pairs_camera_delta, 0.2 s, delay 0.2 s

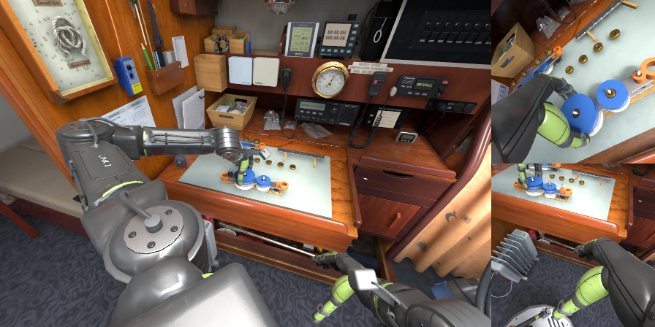R 154 261 420, -51 64 57, 29 -50 82, 96, tips 15 -12 123, 21 106 124, 4 106 125, -13 107 122, -28 104 102. L -3 39 712, 0 78 62, -31 59 -74, 69, tips 15 -3 124, 24 -87 125, 6 -87 125, -10 -42 56, -22 -42 51. Base. Head 59 38. Camera 529, 0 -78 -62

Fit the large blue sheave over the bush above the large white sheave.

R: position x=+0 y=+0 z=+0 | L: position x=+0 y=+2 z=+2 grip=-15 thumb thumb_x=+0 thumb_y=-19 thumb_z=-1 index index_x=+0 index_y=+10 index_z=+0 middle middle_x=+0 middle_y=+8 middle_z=+0 ring ring_x=+0 ring_y=-1 ring_z=-1 little little_x=+1 little_y=+1 little_z=+1 | base forward=+0 left=+0 turn_left=+0.0
